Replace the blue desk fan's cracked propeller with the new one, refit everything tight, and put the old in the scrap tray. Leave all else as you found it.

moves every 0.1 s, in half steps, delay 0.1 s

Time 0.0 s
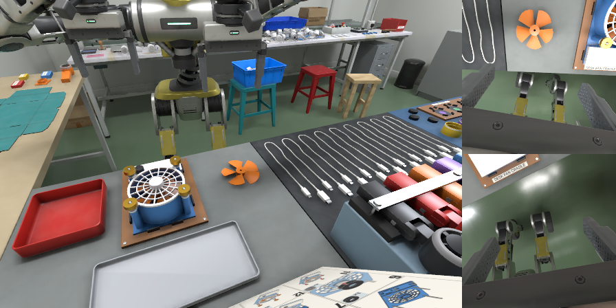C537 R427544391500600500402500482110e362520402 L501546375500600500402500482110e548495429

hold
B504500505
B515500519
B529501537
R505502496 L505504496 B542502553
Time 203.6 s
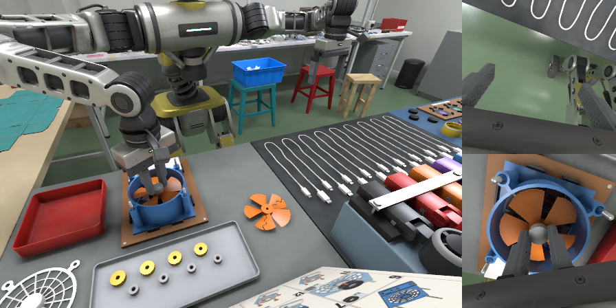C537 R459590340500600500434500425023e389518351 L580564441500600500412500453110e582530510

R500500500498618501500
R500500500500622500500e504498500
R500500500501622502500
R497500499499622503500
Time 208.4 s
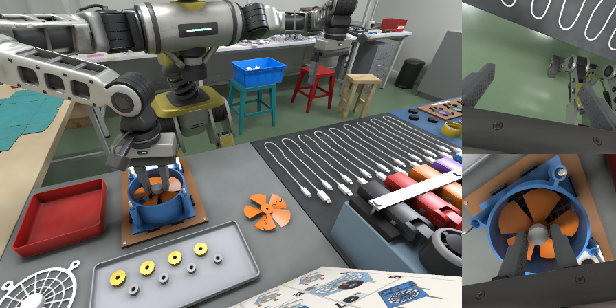C537 R459590339500600500402500481031e390518351 L580564441500600500412500453110e582530510

R500500500501386502500e502498499
R500500500500428500500
R500500500500474500500
hold
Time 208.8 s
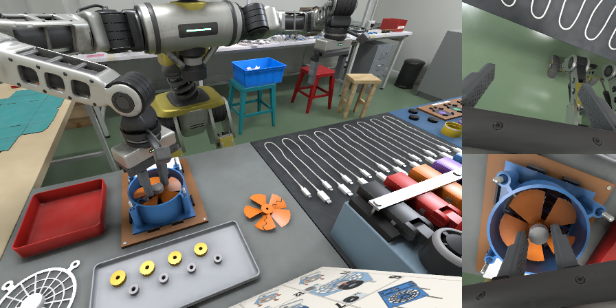C537 R459590339500600500442500418031e390517351 L580565441500600500412500453110e582530510

R500500500
R500500500500502500469
R500500500500512500500
R500500500500528500500
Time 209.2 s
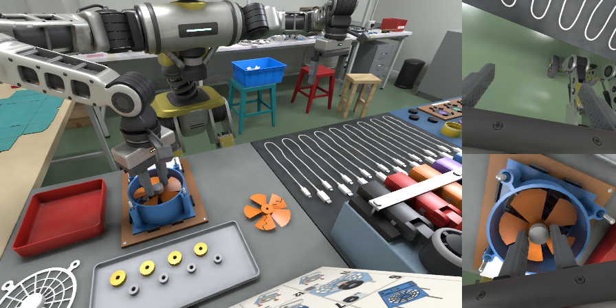C537 R459590339500600500441500419024e390517351 L580564441500600500412500453110e582530510

R500500500500566500500
R500500500500600500500e500498500
R500500500500618500500
R500500500500622500500
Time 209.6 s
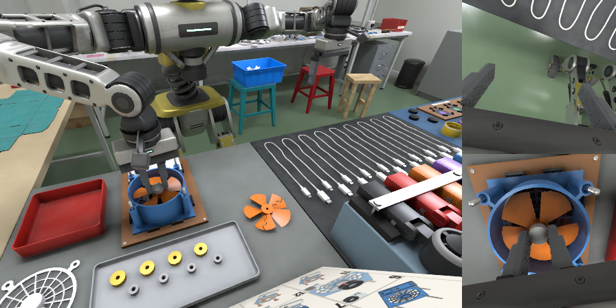C537 R459590340500600500408500462024e390518351 L580564441500600500412500453110e582530510

R500500500500622500500e498494501
R497500499498622501500
R497500499499622503500
R497500499500620500500
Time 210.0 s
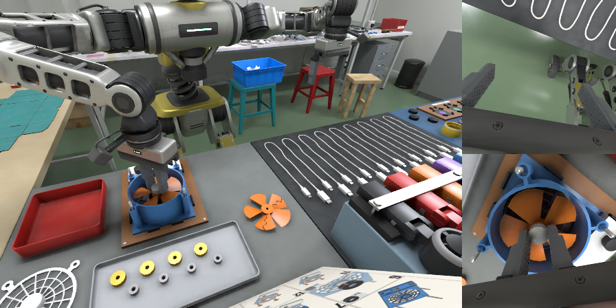C537 R459590340500600500413500549024e390517351 L580565441500600500412500453110e582530510

R497500499498620501500
R496500500499622503500e500496500
R496500502501622502500
R496500502501622502500
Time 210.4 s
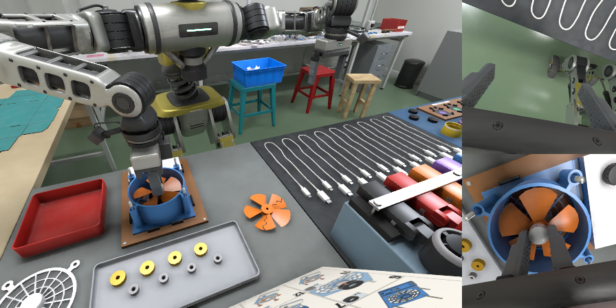C537 R459590339501600500494500600024e390517351 L580565441500600500412500453110e582530510

R496500502499622503500e502498499
R496500502499622503500
R495500502501620502500
R495500504501620502500e498496501
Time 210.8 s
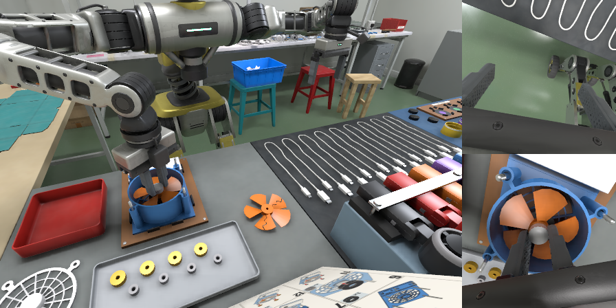C537 R459590339501600500567500575024e390517351 L580564441500600500412500453110e582530510

R497500503501622502500
R497500503501622502500
R498500505501622502500
R498500505501620502500e500494500
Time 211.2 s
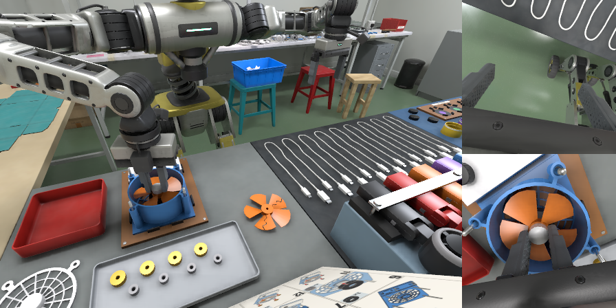C537 R459590339501600499600499495024e390517351 L580564441500600500412500453110e582530510

R498500505501620502500
R500500504501614502500
R500500504501572502500
R500500504503526501500
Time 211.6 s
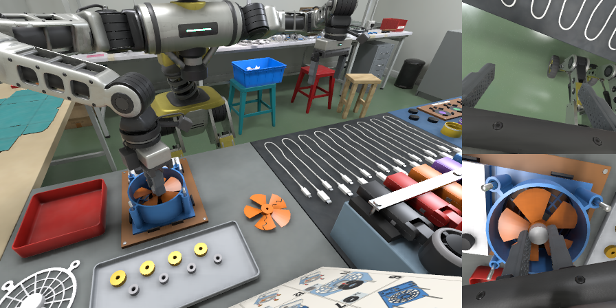C537 R459590339500600499563499423024e390517351 L580564441500600500412500453110e582530510

hold
hold
R500500504500488500514
R500500504500470500507
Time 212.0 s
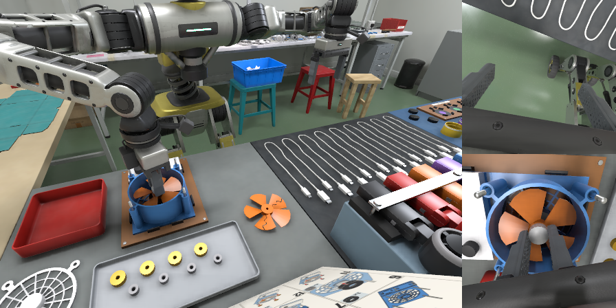C537 R459590339500600499560499420024e390517351 L580564441500600500412500453110e582530510

R500500504503432501500
R500500504503396501500e502498499
R500500504503380501500
R500500504503376501500
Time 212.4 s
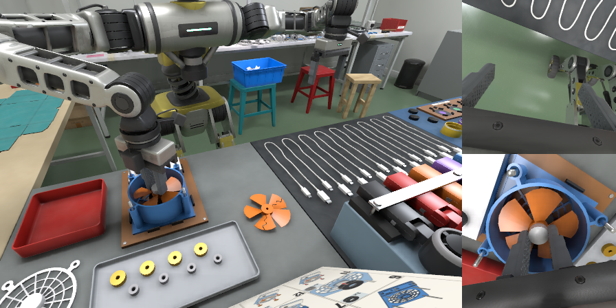C537 R459590339500600499593500463031e390518351 L580564441500600500412500453110e582530510

R500500500502376499500e504496500
R500500500500378500500
R500498500500378500500
R500500500500378500500
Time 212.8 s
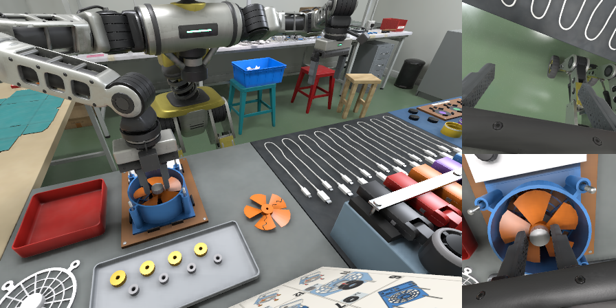C537 R459590340500600500586500551031e390517351 L580564441500600500412500453110e582531510

R500500500502380499500e502498499
R500500500502380499500
R502500499500378500500
R500502500500378500500
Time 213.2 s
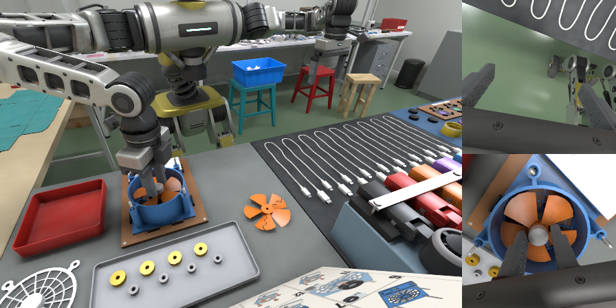C537 R459590340500600500515500599031e390517351 L580564441500600500412500453110e582530510

R500500500500378500500e498494501
R500500500502378499500
R500498500502378499500
R500500500500380500500
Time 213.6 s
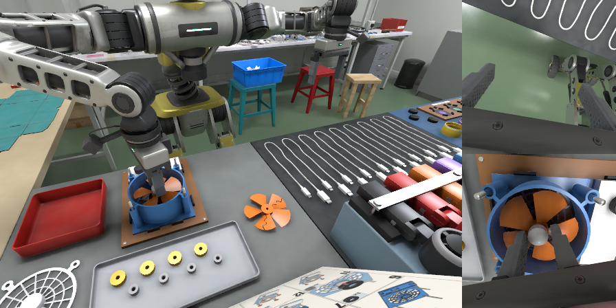C537 R459590340500600500432500573031e390517351 L580564441500600500412500453110e582530510

R500500500500380500500e500498500
R500500500500378500500
R500500500500378500500
R498502501502378499500e500500500
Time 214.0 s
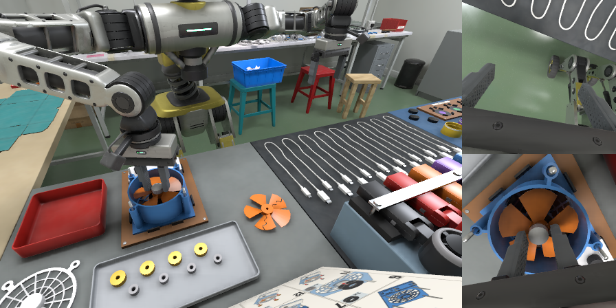C537 R459590339500600499400500492031e390517351 L580564441500600500412500453110e582530510

R500500500503378501500
R500500500500388500500
R500500500500428500500
hold
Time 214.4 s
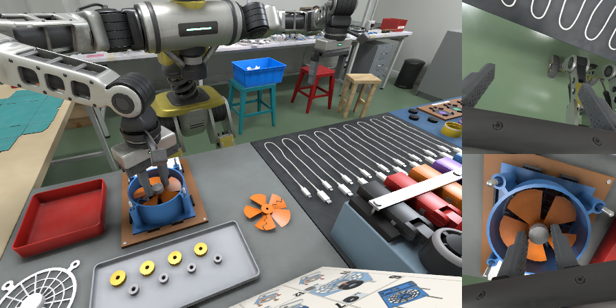C537 R459590340500600500438500421031e390518351 L580565441500600500412500453110e582530511

R500500500500496500500
hold
R500500500500502500469
R500500500500512500500
R500500500500528500500
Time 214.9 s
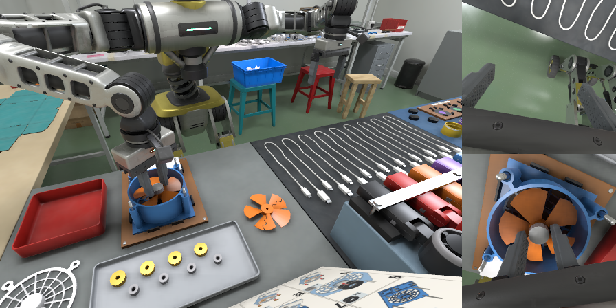C537 R459590340500600500442500418026e390518351 L580564441500600500412500453110e582530511

R500500500500564500500e504494500
R500500500498598501500
R500500500498612501500
R500500500500616500500
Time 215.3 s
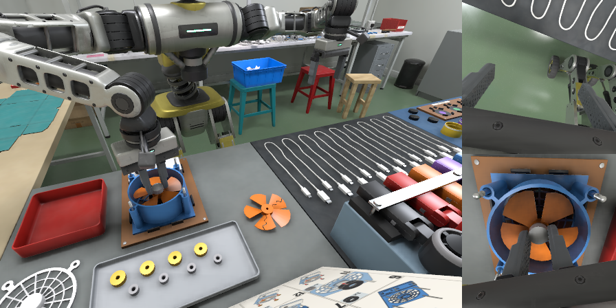C537 R459590340500600500413500451024e390517351 L580565441500600500412500453110e582531510

R499500498498616501500
R499500498499616503500e504492498
R497500499500616500500
R497500499498616501500
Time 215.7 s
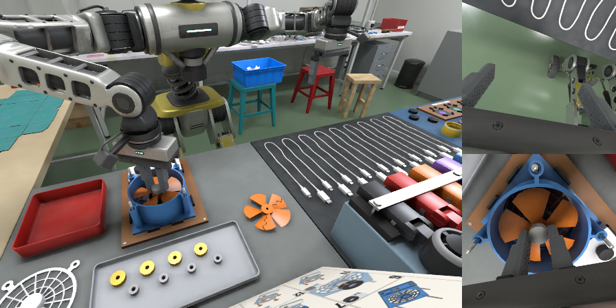C537 R459590340500600500406500533024e390517351 L580564441500600500412500453110e582530510

R497500499499616503500
R496500500501616502500
R496500500501616502500e500496500
R496500500501616502500
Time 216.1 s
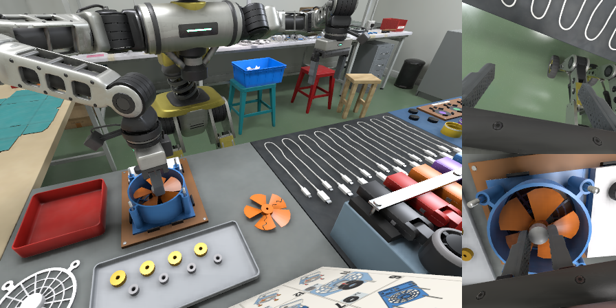C537 R459590339501600500463500593024e390518351 L580565441500600500412500453110e582530510

R496500502501616502500
R495500502501616502500
R495500502501616502500e504494500
R495500504501614502500
